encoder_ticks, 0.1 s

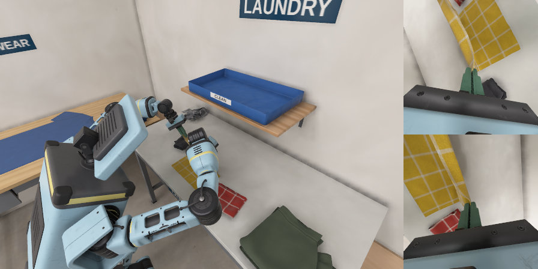R joints 136 32 -88 93 -100 80 -27, 630 -123 163, 46 10 -88, 89 -3 46, 2. L joints 138 38 -95 86 111 -66 -87, 625 130 160, 23 -47 -85, -67 56 -49, 2. Torso joints 315. Base. Camera 156 -709 860, 47 66 -59, 79 -61 -6
3597,2408,1048,3111,915,2961,1745,2,3623,2479,971,3022,3309,1301,1062,2,315,0,0,2048

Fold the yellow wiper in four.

3600,2365,1039,3003,944,2951,1677,0,3611,2430,977,2908,3339,1272,998,0,316,0,0,2048
